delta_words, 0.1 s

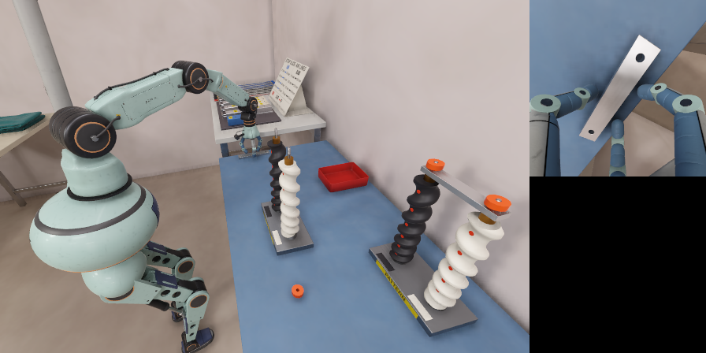R -106 597 1132, 0 100 -1, -23 1 97, 56, tips 0 -36 147, 31 18 147, -31 18 147. Base. Camera 619, -4 56 83, 100 7 0

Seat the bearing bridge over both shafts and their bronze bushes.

R down 6 tipaway 0 close 8t500505500i496498500m505497500 B500500500
